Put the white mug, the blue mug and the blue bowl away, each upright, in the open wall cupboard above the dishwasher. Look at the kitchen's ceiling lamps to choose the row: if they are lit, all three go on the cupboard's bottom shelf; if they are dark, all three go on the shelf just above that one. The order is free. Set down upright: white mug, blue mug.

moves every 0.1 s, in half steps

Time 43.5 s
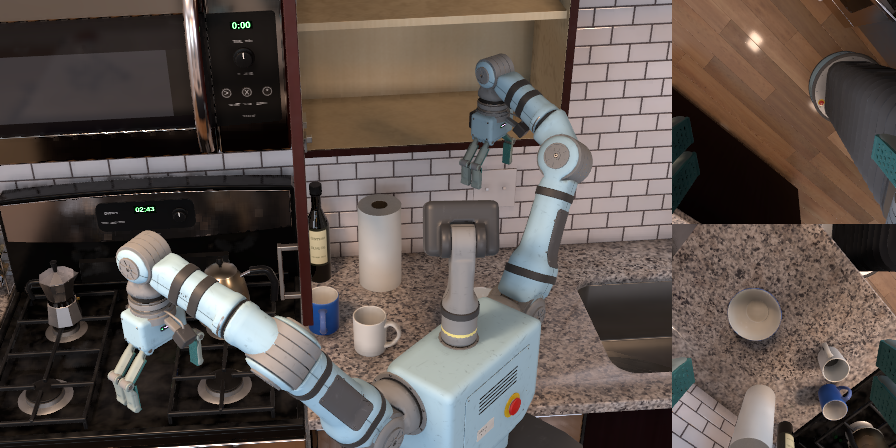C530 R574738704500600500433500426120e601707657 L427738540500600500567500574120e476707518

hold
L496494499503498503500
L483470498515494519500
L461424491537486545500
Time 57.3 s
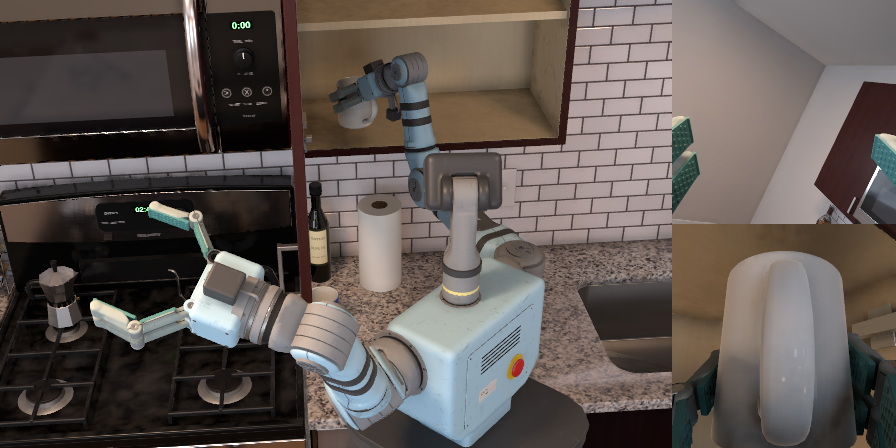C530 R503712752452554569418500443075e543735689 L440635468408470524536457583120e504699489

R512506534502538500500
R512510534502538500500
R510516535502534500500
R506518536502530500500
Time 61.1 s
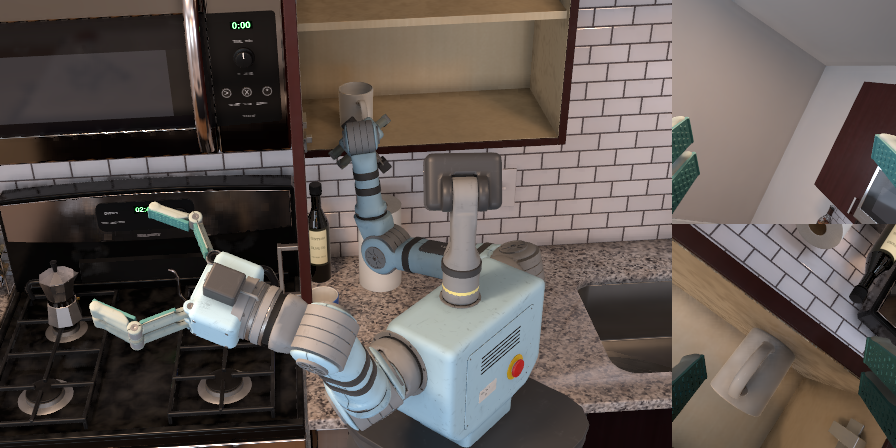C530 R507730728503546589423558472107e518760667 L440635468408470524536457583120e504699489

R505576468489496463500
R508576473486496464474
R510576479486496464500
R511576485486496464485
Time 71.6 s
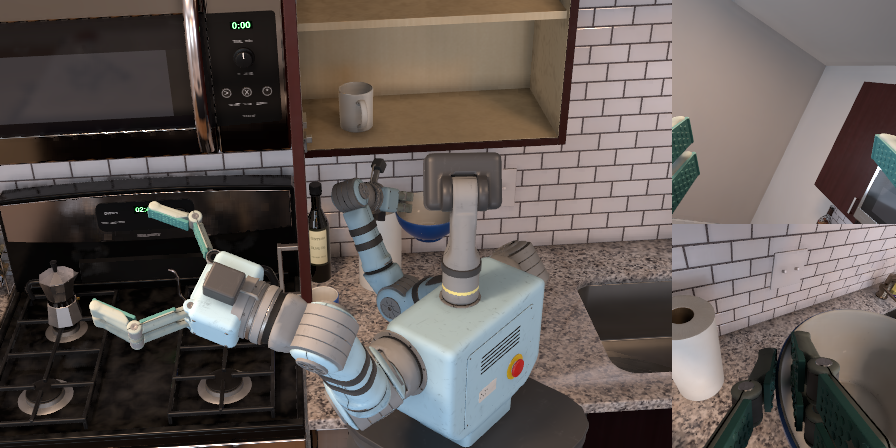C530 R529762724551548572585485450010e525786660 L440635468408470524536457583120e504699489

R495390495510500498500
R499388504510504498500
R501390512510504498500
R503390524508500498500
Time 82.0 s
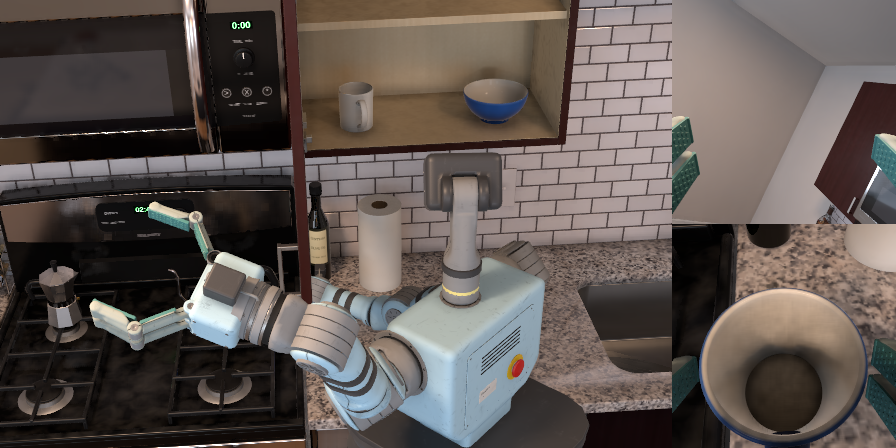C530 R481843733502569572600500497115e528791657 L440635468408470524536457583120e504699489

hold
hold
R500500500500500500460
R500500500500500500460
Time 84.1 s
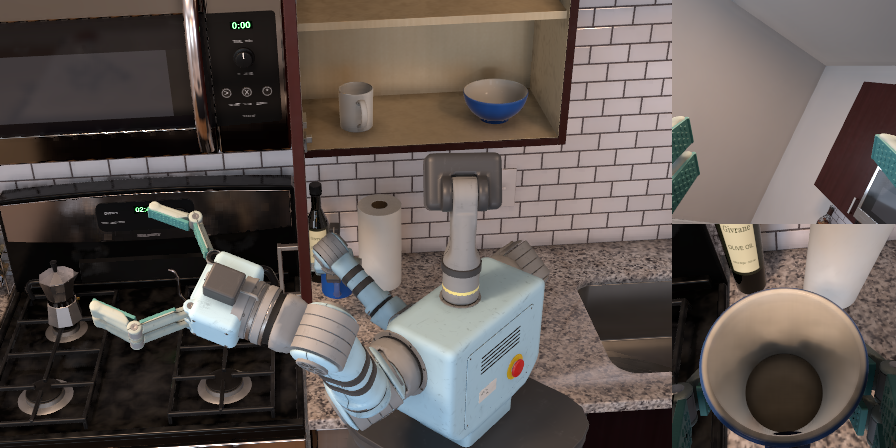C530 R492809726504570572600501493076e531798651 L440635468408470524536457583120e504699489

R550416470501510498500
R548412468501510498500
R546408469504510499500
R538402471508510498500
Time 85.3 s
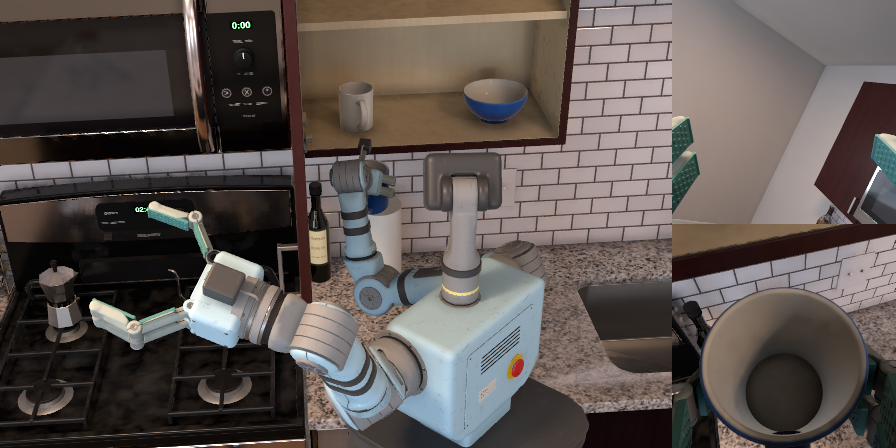C530 R512745715521552583596505472076e513771652 L440635468408470524536457583120e504699489

R520398522514510499500
R523400536514506497500
R525406548512504497500
R534414558507502496500
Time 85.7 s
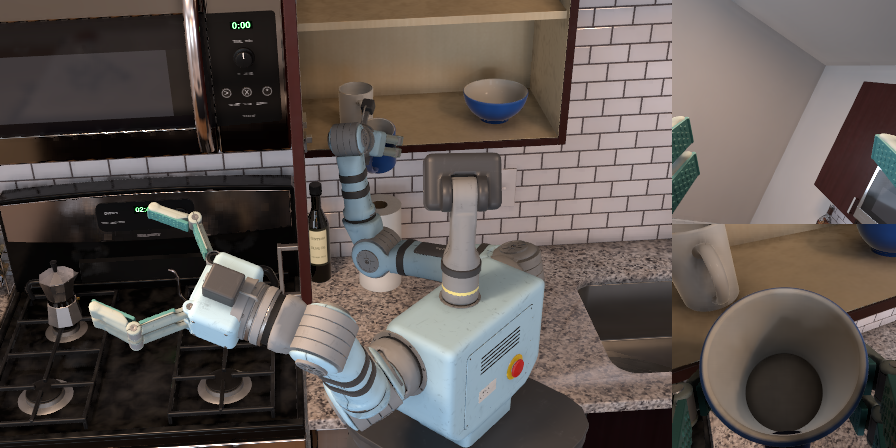C530 R516724722529545584594505465076e514755662 L440635468408470525536457583120e504699489

R541422562505500497500
R547434569500498498500
R550446575493496497500
R551466580487490499500
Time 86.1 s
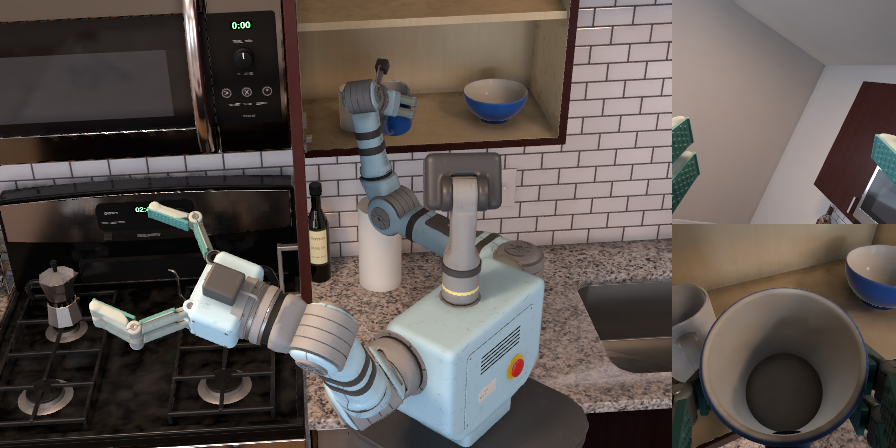C530 R526710737531547583593501464076e524739675 L440635468408470525536457583120e504699489

R548490585482484502500
R545510586479480505500
R536526578477478505500
R528534567479478507500
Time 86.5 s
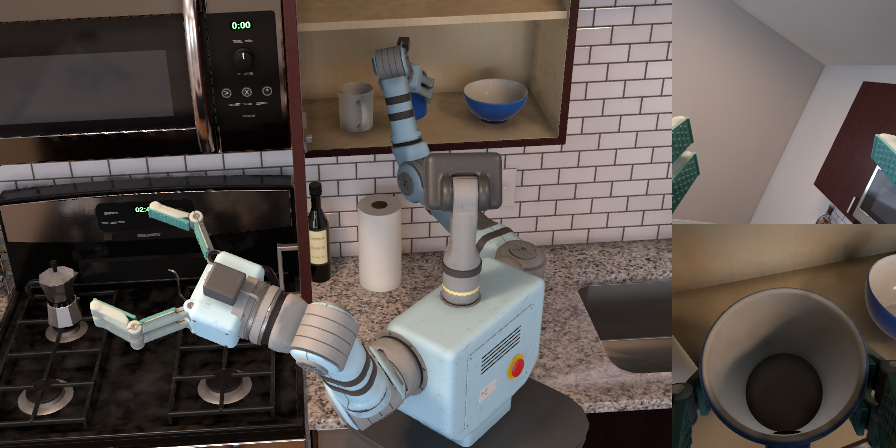C530 R536712756520562576597498476076e539728685 L440635468408470525536457583120e504699489

R520536561481480506500
R513524546491488504500
R506514536499494502500
R502516524
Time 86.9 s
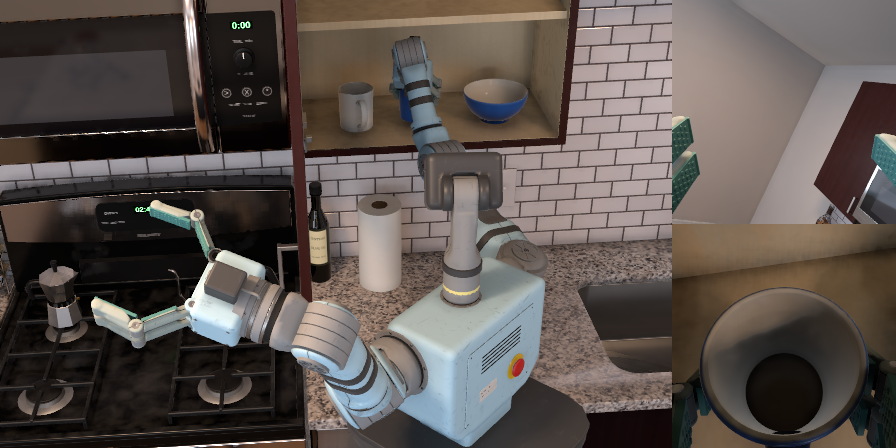C530 R539718768511570571599500485076e548722688 L440635469408470525536457583120e504699489

R499522515
R500522508
R501518504
hold
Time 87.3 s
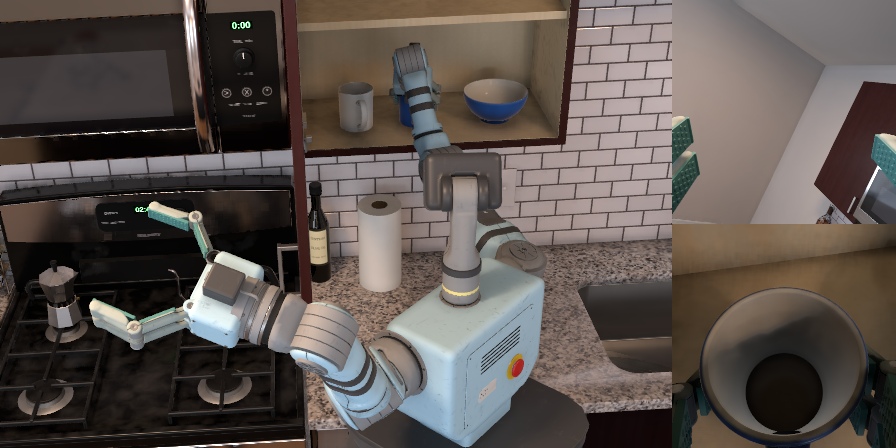C530 R539723770510569572599500486076e548727689 L440635468408470525536457583120e504699489

R501502498498500500500
hold
hold
R500498498500500500500
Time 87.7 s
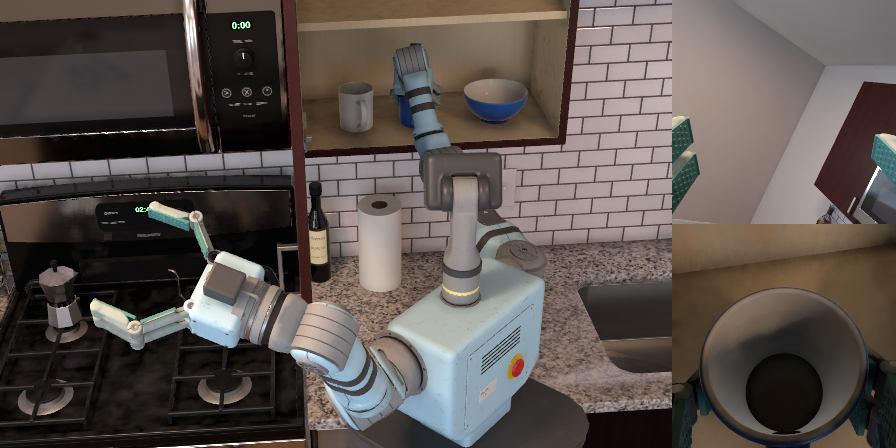C530 R540723770510569571599500485076e548726689 L440635468408470524536457583120e504699489

hold
R500498500
hold
R500498500500500500532
hold
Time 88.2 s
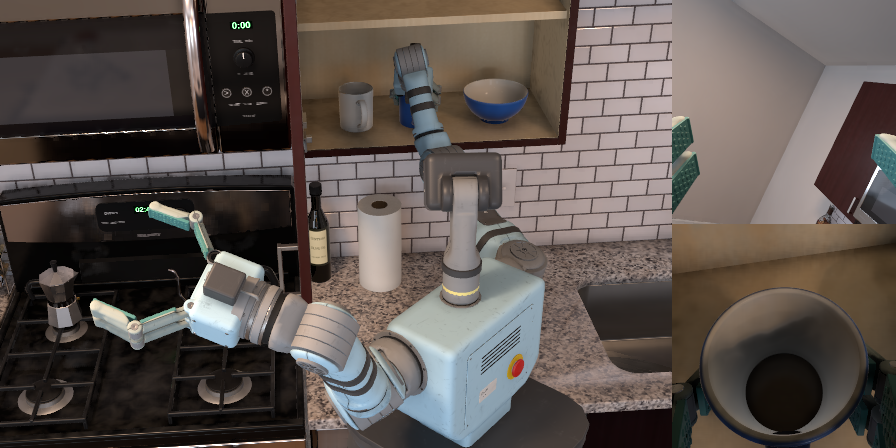C530 R539723770510570571599500486079e548726689 L440635468408470525536457583120e504699489

hold
hold
hold
hold
hold
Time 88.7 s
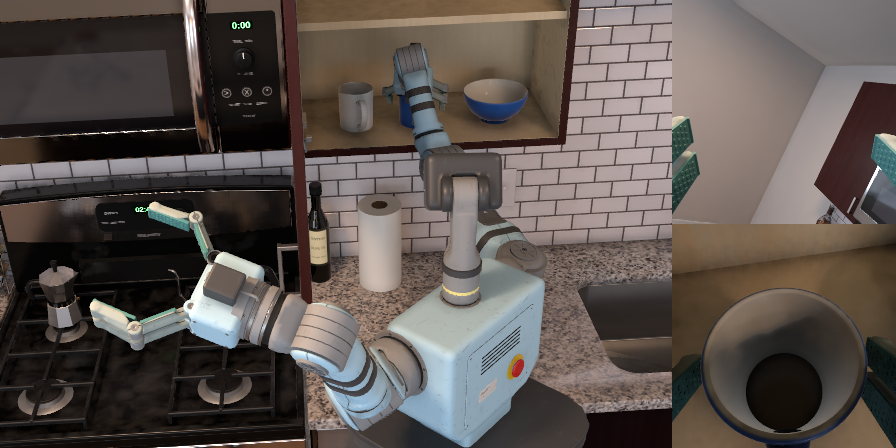C530 R539723770510570571599500486108e548726689 L440635468408470524536457583120e504699489

R498498484
R495494462502500500500
R494472446508504498500
R496448439516510498500
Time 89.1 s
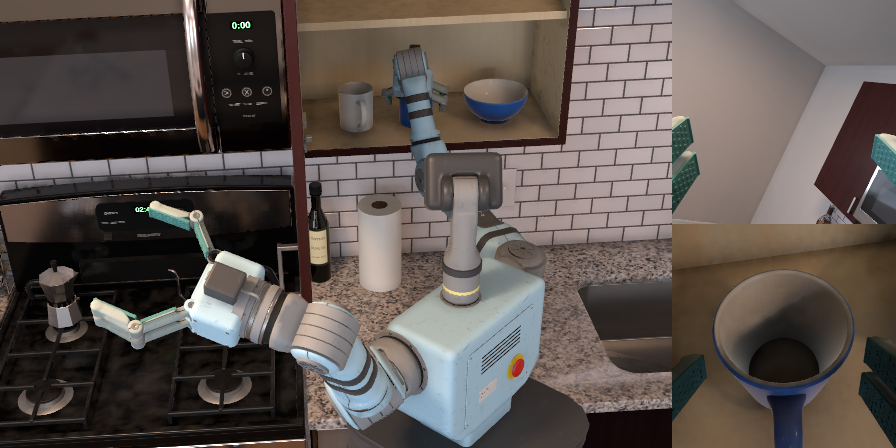C530 R539720763511567574599501485108e545731689 L440635468408470524536457583120e504699489

R494442440522518497500
R492454446523524493500
R489466443522528491500
R488476437520530489500
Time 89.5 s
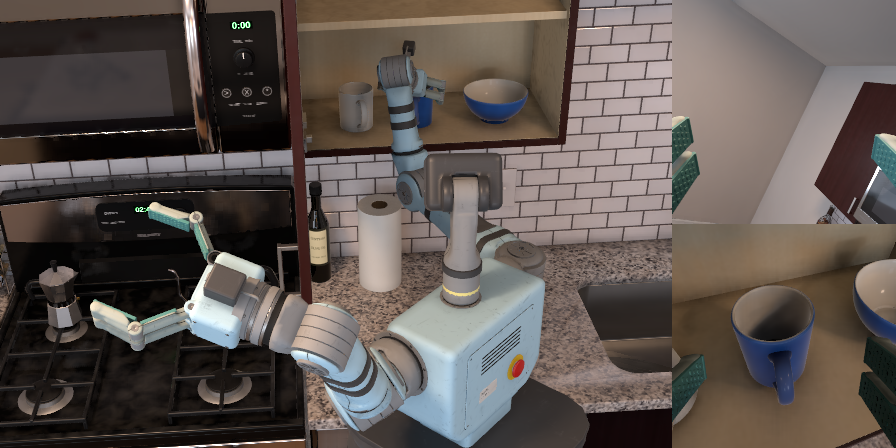C530 R537709750524552582596501471108e535735684 L440635468408470524536457583120e504699489

R486486429516530490500
R484494424512530491500
R487500427509526494500
R491502432505522497500
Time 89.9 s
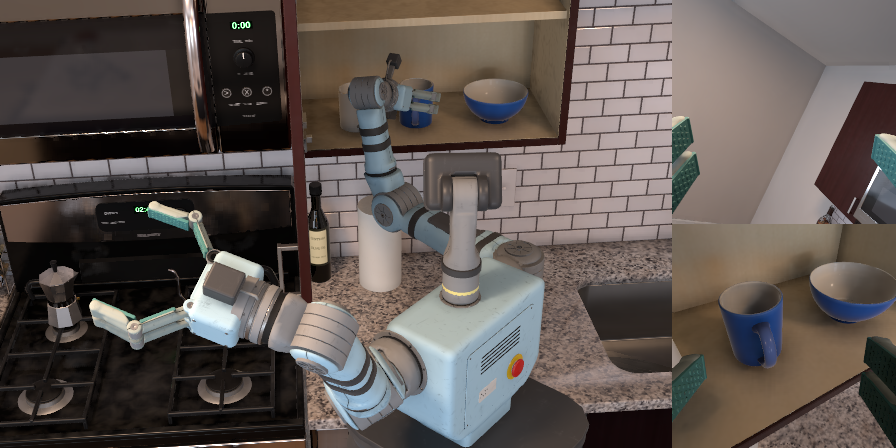C530 R533707734543541580588501453108e523741675 L440635468408470524536457583120e504699489

R496502458500514498500
R500502484498508499500
hold
hold
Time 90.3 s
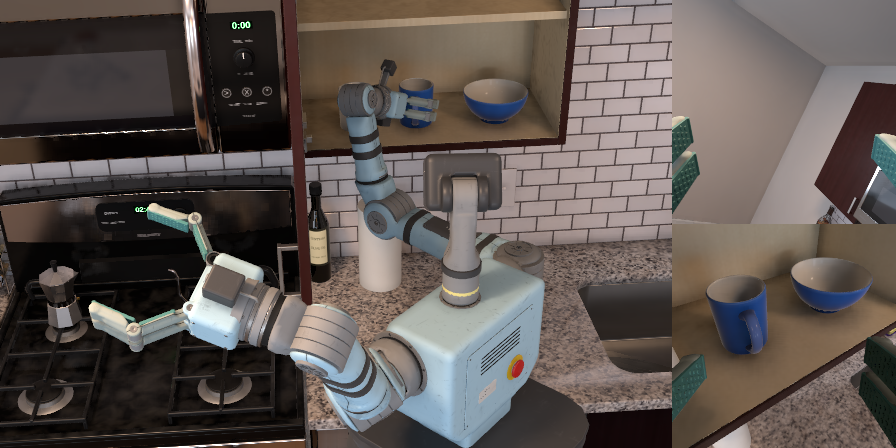C530 R533708728548540578585500447108e520741671 L440635468408470524536457583120e504699489

hold
hold
R500500498
hold
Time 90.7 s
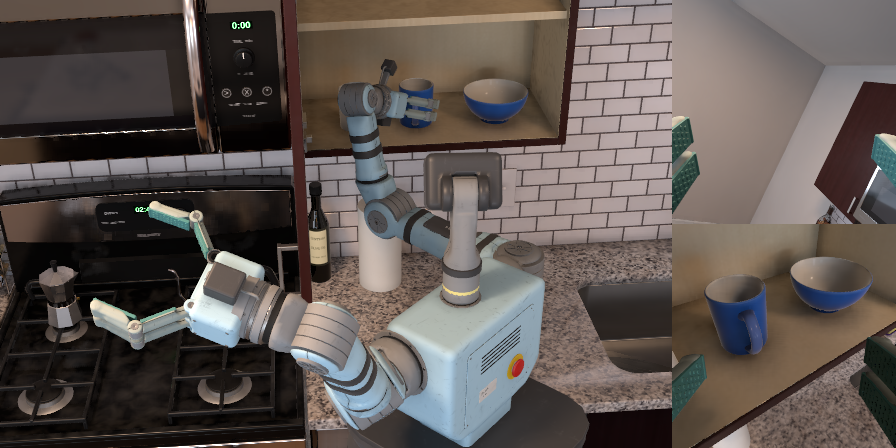C530 R533708728549541577585500447108e520741671 L440635468408470524536457583120e504699489

hold
hold
hold
hold
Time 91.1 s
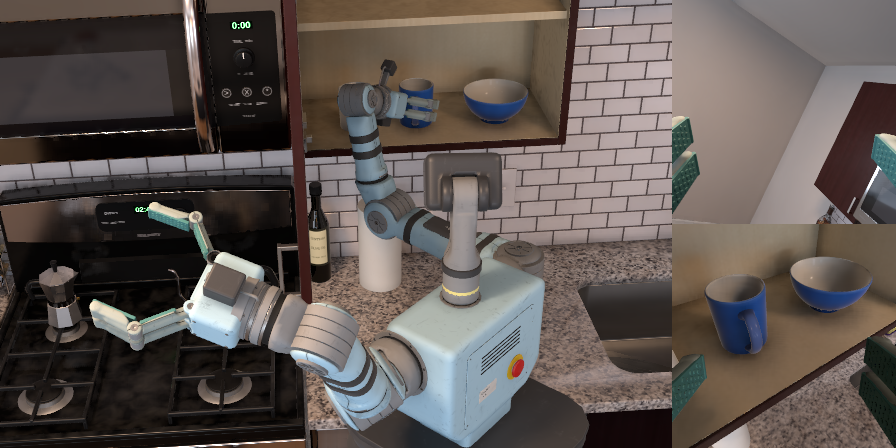C530 R533708728549541577585500447108e520741671 L440635468408470525536457583120e504699489

hold
hold
hold
hold
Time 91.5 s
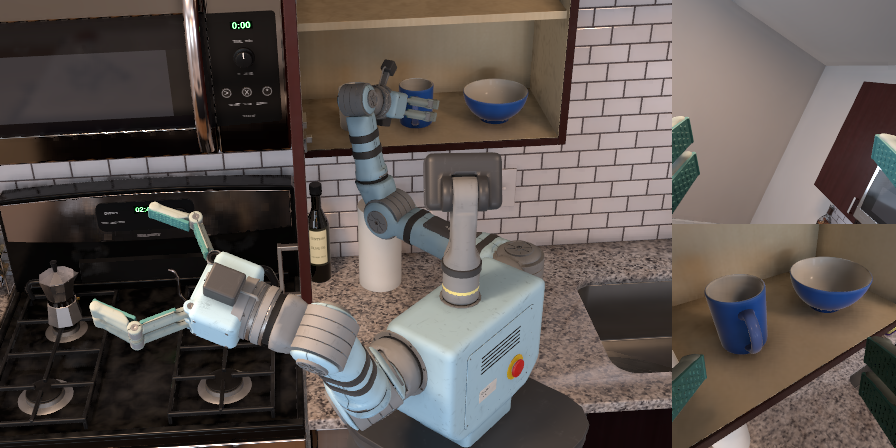C530 R533708728549541577585500447108e520741671 L440635468408470524536457583120e504699489

hold
hold
hold
hold
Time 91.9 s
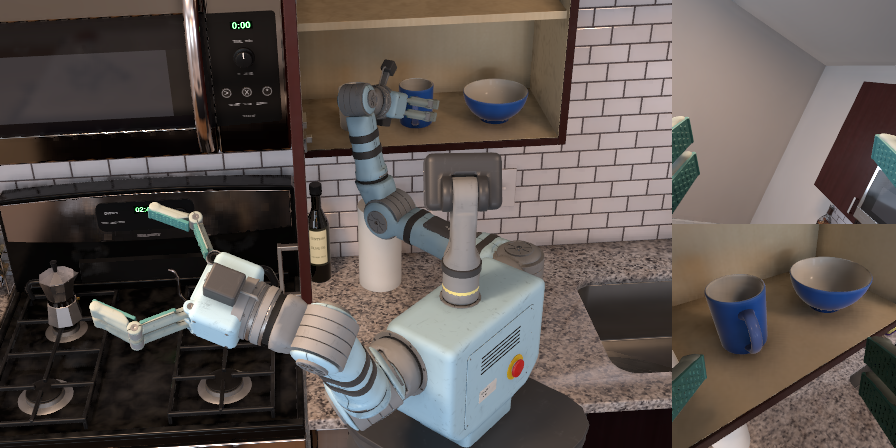C530 R533708728549541577585500447108e520741671 L440635468408470524536457583120e504699489

done
